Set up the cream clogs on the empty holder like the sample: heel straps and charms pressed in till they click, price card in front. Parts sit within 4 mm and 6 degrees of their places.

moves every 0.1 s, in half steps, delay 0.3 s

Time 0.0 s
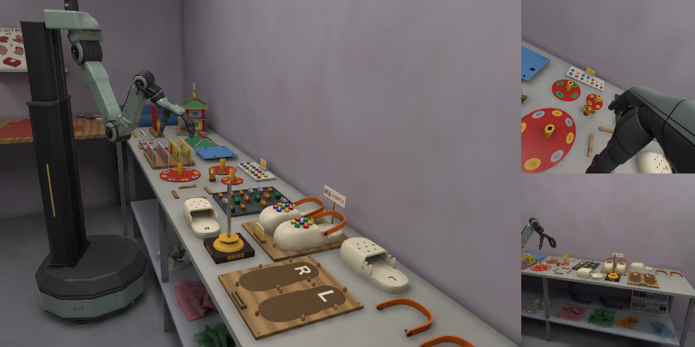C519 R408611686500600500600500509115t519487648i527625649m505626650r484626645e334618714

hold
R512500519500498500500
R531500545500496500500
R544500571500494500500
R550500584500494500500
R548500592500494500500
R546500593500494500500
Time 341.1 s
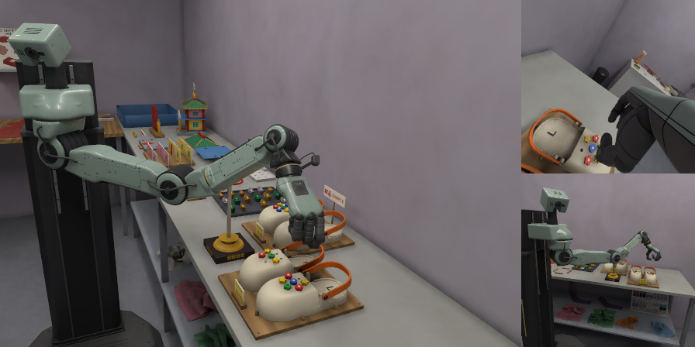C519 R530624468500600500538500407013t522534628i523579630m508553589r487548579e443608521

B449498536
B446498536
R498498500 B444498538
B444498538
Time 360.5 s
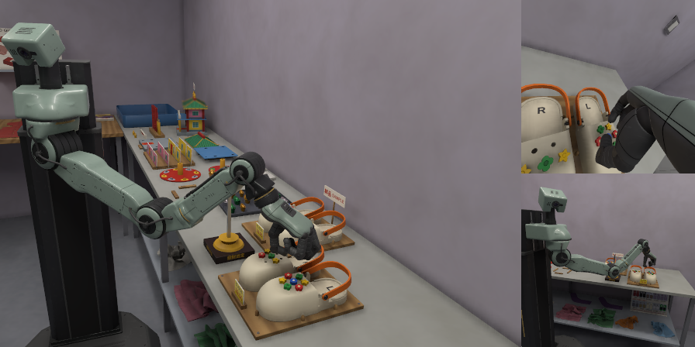C519 R522636475501600499593499462014t522533629i523579630m508552588r487549579e430632510

hold
hold
B496500501
B485500505
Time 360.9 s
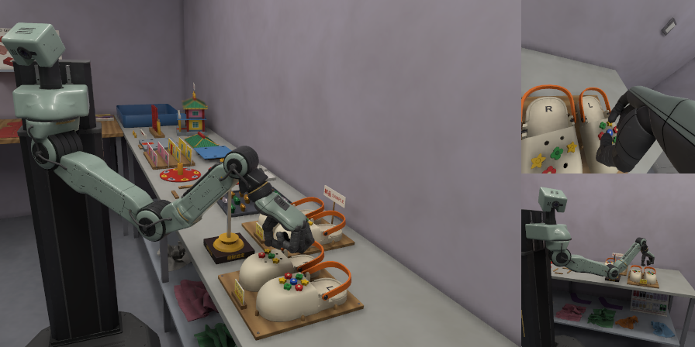C519 R520636476501600500592500462013t522534629i523579630m508552589r487548580e430633511

B472500509
B461500513
B453499515
B450499516
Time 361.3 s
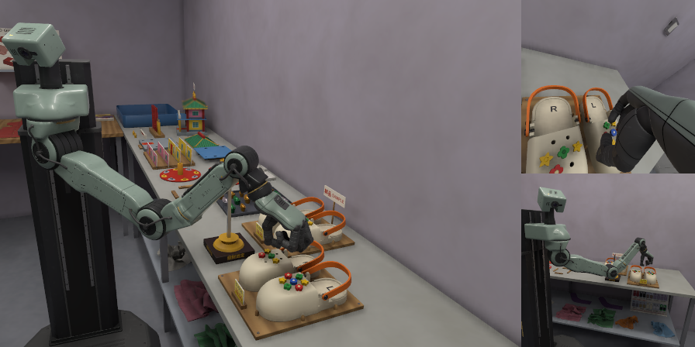C519 R519636484500600501593500463013t522534629i523579630m508552589r487548580e428633518

B452499514
B459500512
B469500509
B481500506
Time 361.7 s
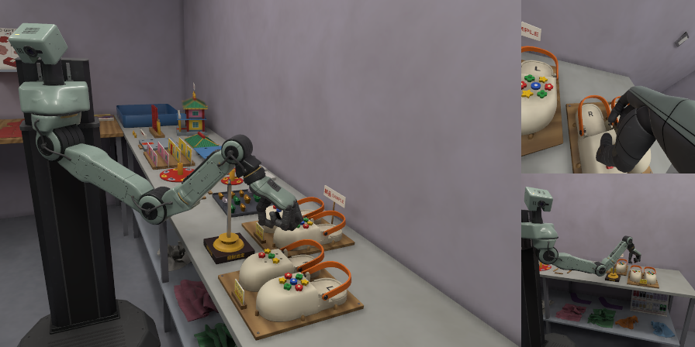C519 R515635514500600500595500468013t522534629i523579630m508552589r487548580e422633542

B494500504
B500500505
B501500511
B500500518
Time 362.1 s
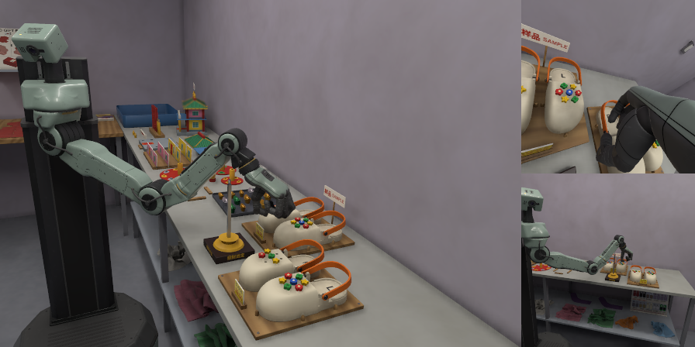C519 R512635526501600500595499469013t522534629i523579630m508552589r487548580e420633552

B500500525
R501500504 B500500531
B500500537
B500500543
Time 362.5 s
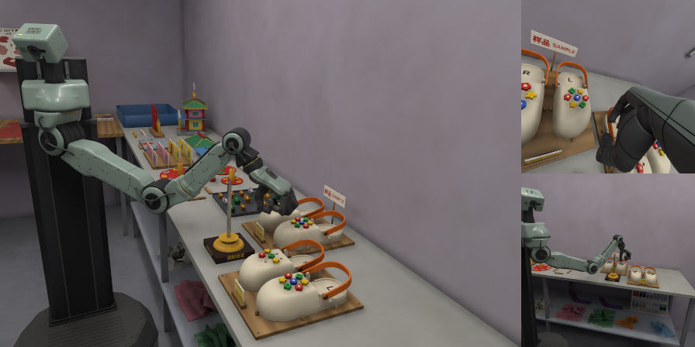C519 R516635536500600500597500475013t522534629i523579630m508552589r487548580e422633557

B500500548
R500498502 B500500552
B500500556
R500500502 B500500559
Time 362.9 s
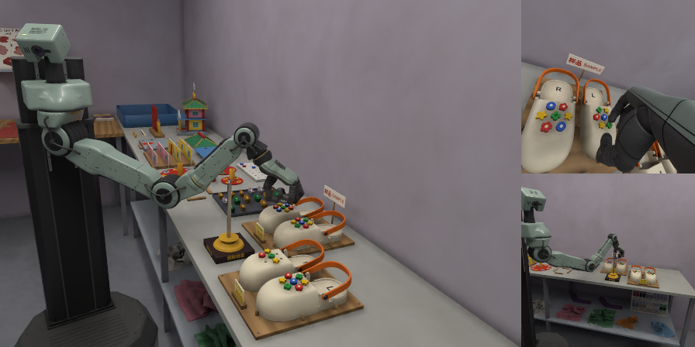C519 R523636562500600501599500487013t522534629i523579630m508552589r487548580e427633571

B500500562
B500500564
B500500566
B500500567
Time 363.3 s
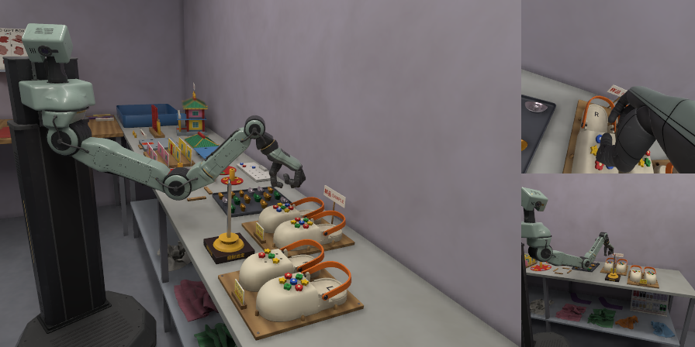C519 R527636600500600501600500506013t522534629i523579630m508552589r487548580e431633591

B500500567
B500500566
B500500564
B500500562
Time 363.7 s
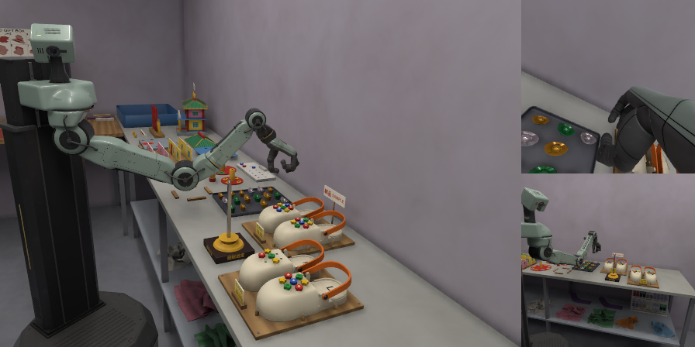C519 R523636642500600501596500526013t522534629i523579630m508552589r487548580e431633614

B500500560
B500500557
B500500553
B500500548
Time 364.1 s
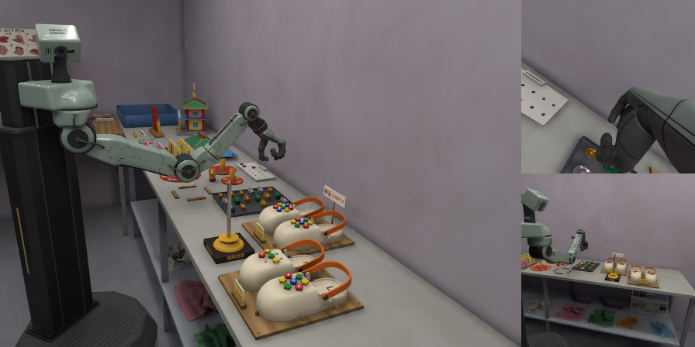C519 R512636681500600500589500545013t522534629i523579630m508552589r487548580e427633635

B500500543
R500500498 B500500537
B500500532
B500500526
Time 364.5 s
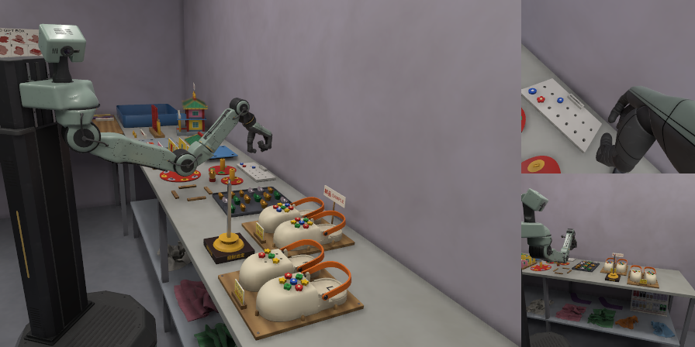C519 R497636709500600500582500558013t522534629i523579630m508552589r487548580e420633650

R500498498 B500500519
B500500512
R503500496 B500500506
R503500496
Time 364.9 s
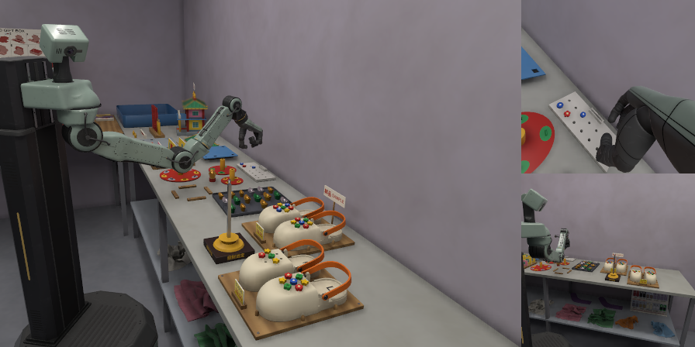C519 R488636723500600500577500564013t522534629i523579630m508552589r487548580e416633658

hold
hold
R513522527500502500500
R527546557500506500500
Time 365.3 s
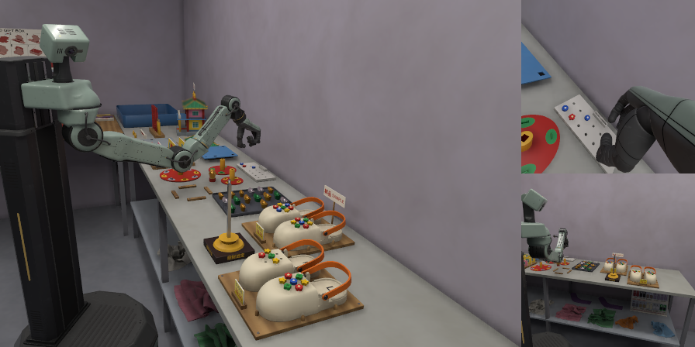C519 R487636724500600501576500565013t522534629i523579630m508552589r487548580e416633659

R531562568500506500500
R531570564500506498500
R525574548500506498500
R514578532
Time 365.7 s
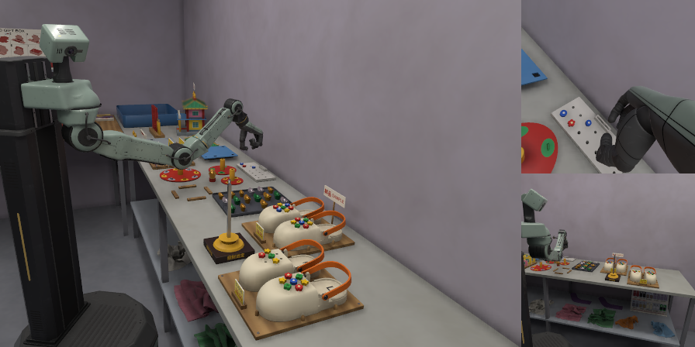C519 R492644734499600500578501563013t522534629i523579630m508552589r487548580e415629663

R508566518502502498500
R505550507
R502526502
hold
